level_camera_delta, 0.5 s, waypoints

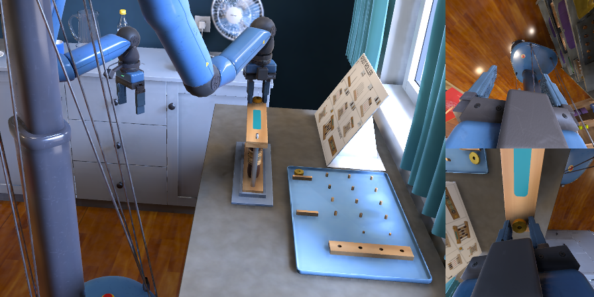R 139 629 1534, 0 100 0, -99 0 -16, 37. L -273 687 1575, 0 100 0, 68 0 -73, 94. Base. Camera 832, 2 47 88, 100 -4 0

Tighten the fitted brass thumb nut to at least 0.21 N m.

R500500500500373500500 L500500500500501500500 B499500500
